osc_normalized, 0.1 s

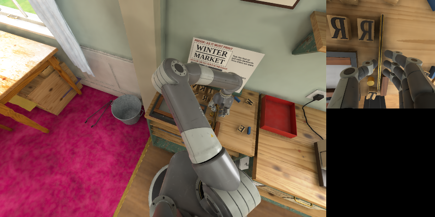R 559 -6 56, 0 -10 -100, 0 -100 10, 14, tips 0 -20 176, 30 17 178, 0 18 178, -30 18 178. Base. Camera 3 180 878, 46 17 -87, 35 -94 0

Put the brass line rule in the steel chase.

[0.000, 0.000, -0.025, 0.000, 0.000, 0.000, 0.82, 0.000, 0.013, -0.001, 0.000, -0.009, 0.000, 0.000, -0.009, 0.002, 0.000, -0.007, 0.001, 0.000, 0.000, 0.000]
